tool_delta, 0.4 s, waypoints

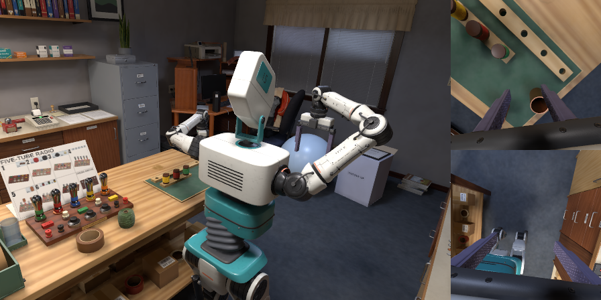R 400 478 1203, 0 100 0, 77 0 -64, 128. L -116 745 1768, 0 100 -1, -20 1 98, 69. Base. Camera 884, 2 37 93, 100 -5 0

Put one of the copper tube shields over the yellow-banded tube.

R500500500500500500500 L438528527499500500500 B500500500
